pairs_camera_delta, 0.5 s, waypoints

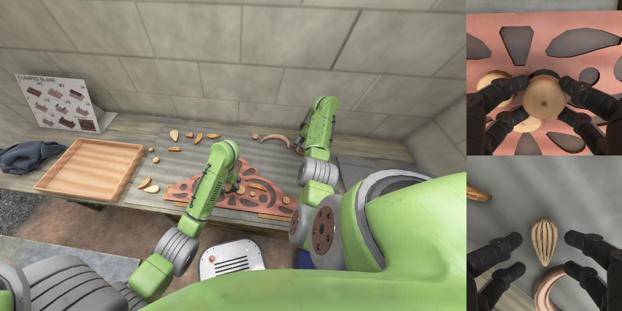R 364 -53 827, 0 56 83, -73 56 -38, 42, tips 18 -29 146, 18 29 147, -18 29 147, -18 -29 147. L -27 135 696, 0 56 83, -98 -15 10, 29, tips 18 22 147, 18 -23 147, -18 -23 147, -18 23 146. Base. Camera 725, 0 -56 -83

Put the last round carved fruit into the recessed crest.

R: position x=+0 y=+16 z=+23 grip=-1 thumb thumb_x=+0 thumb_y=+0 thumb_z=+0 index index_x=+0 index_y=+0 index_z=-1 middle middle_x=+0 middle_y=+0 middle_z=-1 ring ring_x=+0 ring_y=+0 ring_z=-1 | L: position x=+0 y=+12 z=+18 grip=-14 thumb thumb_x=+0 thumb_y=-9 thumb_z=-3 index index_x=+1 index_y=+11 index_z=-3 middle middle_x=+1 middle_y=+11 middle_z=-3 ring ring_x=+1 ring_y=-11 ring_z=-3 | base forward=+0 left=+0 turn_left=+0.0
